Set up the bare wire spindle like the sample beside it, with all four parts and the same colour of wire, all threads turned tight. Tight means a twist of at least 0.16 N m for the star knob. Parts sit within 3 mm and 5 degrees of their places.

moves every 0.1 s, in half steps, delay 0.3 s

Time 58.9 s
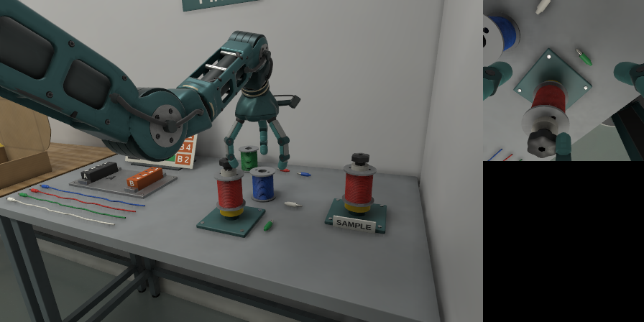C518 R506551417500600501477501403108t500435653i555532653m450529653e466516349

R500500554
R521498542m503498500
R537498525m504497501
R546498503m505497501
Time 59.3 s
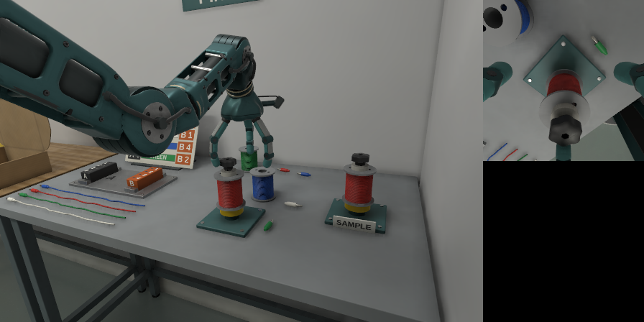C518 R500551424500600500478500402116t500435653i555532653m439535652e464514352

R546500485m507496501
R539500464
R531502444m508495501
R514504429m505497501
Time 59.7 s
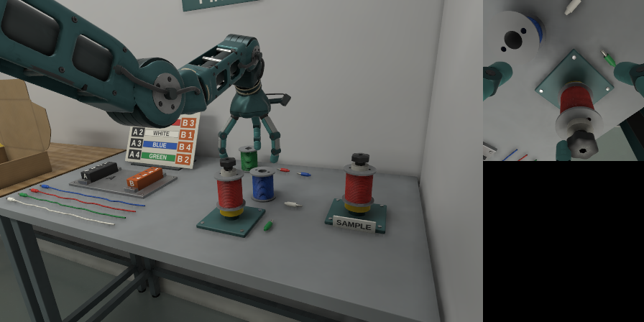C518 R507551430500600501476501403116t500435653i555532653m439535652e468505357

R486504439m498501500
R463504468m494503500
R450502497m495503500
R453504521
